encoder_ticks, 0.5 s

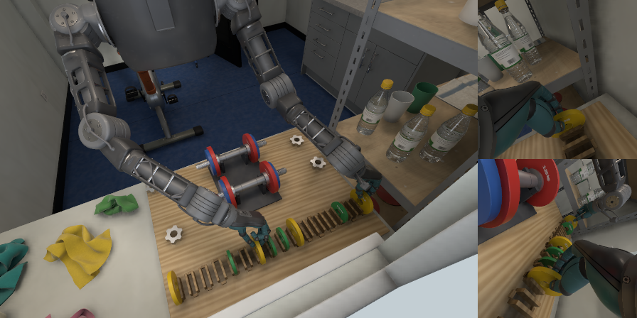R joints 54 5 -70 49 77 -36 -77, 655 74 92, 49 4 -87, -8 100 1, 9, tips 15 34 125, 24 58 126, 6 58 125, -10 40 67. L joints 34 13 -1 59 -26 -84 93, 631 469 95, 17 1 -98, 8 -100 1, 9, tips 15 -35 124, 24 -58 125, 6 -58 125, -10 -41 66. Torso joints 487. Base. Camera 888 -11 788, -62 16 -77, 32 94 -7
2666,2102,1251,2606,2923,1639,1176,9,15,34,125,24,58,126,6,58,125,-10,40,67,2430,2192,2042,2723,1755,1094,3103,9,15,-35,124,24,-58,125,6,-58,125,-10,-41,66,487,0,0,2048

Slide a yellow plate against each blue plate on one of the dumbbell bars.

2674,2111,1250,2627,2913,1629,1199,0,17,57,116,22,48,122,5,47,120,-10,40,61,2434,2194,2043,2739,1755,1078,3092,0,17,-56,117,22,-48,122,5,-50,121,-10,-41,61,487,0,0,2048
